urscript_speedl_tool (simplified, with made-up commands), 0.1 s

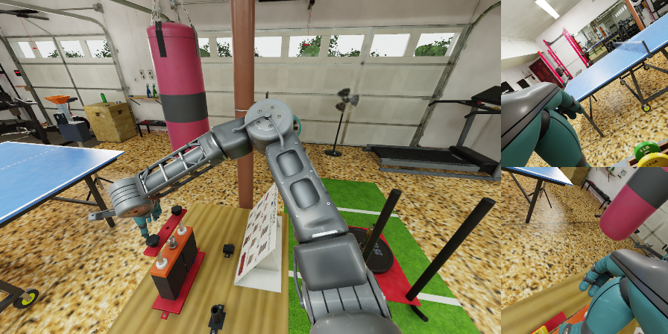R -324 466 426, -1 100 0, -33 0 94, 52, tips 26 15 124, 24 82 125, 7 82 125, -10 40 66. L -367 435 -401, -39 92 4, 92 39 -8, 96, tips 15 12 123, 21 -106 124, 4 -106 125, -13 -107 122. Base. Head -85 30. Camera 802, 0 50 87, 100 0 0

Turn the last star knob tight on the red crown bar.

right: speedl(in_tool([-0.049, -0.031, -0.001, 0.00, 0.00, 0.00]), a=5)
right: rq_move(118)
right: set_thumb([-0.023, 0.004, -0.001])
right: set_index([0.000, 0.000, 0.000])
right: set_middle([0.000, 0.000, 0.000])
right: set_ring([0.000, 0.000, 0.000])
left: speedl(in_tool([0.000, 0.000, 0.000, 0.00, 0.00, 0.00]), a=5)
left: rq_move(0)
left: set_thumb([0.000, 0.000, 0.000])
left: set_index([0.000, 0.000, 0.000])
left: set_middle([0.000, 0.000, 0.000])
left: set_ring([0.000, 0.000, 0.000])
set_base([0.000, 0.000, 0.00])
set_head([0.00, 0.00])
